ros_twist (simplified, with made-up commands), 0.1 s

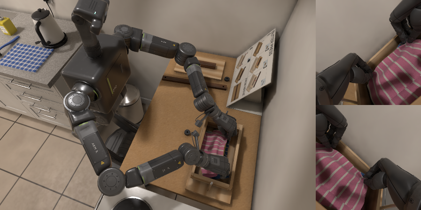R 628 -190 76, 25 5 -97, 95 20 25, 0, tips 15 37 125, 22 49 125, 4 49 126, -13 47 121, -28 48 110. L 630 -22 75, 25 -5 -97, -94 21 -25, 0, tips 15 -40 125, 20 -53 127, 4 -50 125, -13 -47 122, -28 -49 109. Base. Camera 533 -576 1045, -24 53 -81, 94 33 -6

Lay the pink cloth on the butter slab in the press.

right_twist: {linear: {x: 0.002, y: 0.002, z: -0.008}, angular: {x: 0.00, y: 0.00, z: 0.00}}
right_gripper: {position: 0.000}
right_thumb: {thumb_x: -0.005, thumb_y: -0.080, thumb_z: 0.025}
right_index: {index_x: 0.005, index_y: 0.071, index_z: 0.018}
right_middle: {middle_x: -0.003, middle_y: 0.062, middle_z: 0.012}
right_ring: {ring_x: 0.000, ring_y: 0.045, ring_z: 0.000}
right_little: {little_x: 0.005, little_y: 0.025, little_z: 0.000}
left_twist: {linear: {x: 0.001, y: 0.003, z: -0.006}, angular: {x: 0.00, y: 0.00, z: 0.00}}
left_gripper: {position: 0.000}
left_thumb: {thumb_x: -0.008, thumb_y: 0.085, thumb_z: 0.025}
left_index: {index_x: 0.008, index_y: -0.078, index_z: 0.020}
left_middle: {middle_x: -0.002, middle_y: -0.047, middle_z: 0.007}
left_ring: {ring_x: 0.000, ring_y: -0.040, ring_z: 0.000}
left_little: {little_x: -0.005, little_y: -0.030, little_z: 0.000}
cmd_vel: {linear: {x: 0.000, y: 0.000}, angular: {z: 0.00}}
